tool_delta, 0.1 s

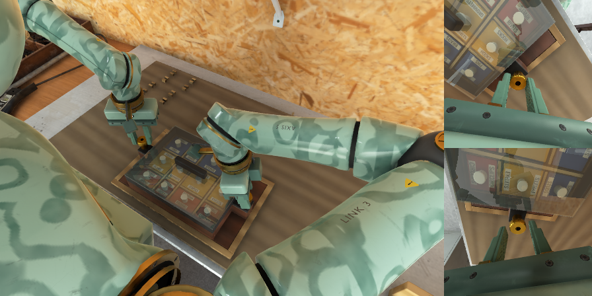R 54 533 301, 23 97 -3, 15 0 99, 38. L -207 540 467, -1 100 0, -100 -1 -1, 27. Base. Camera 639, 0 78 63, 100 0 0

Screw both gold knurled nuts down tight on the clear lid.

R500501502490507449500 L499500502500500500492 B500500500
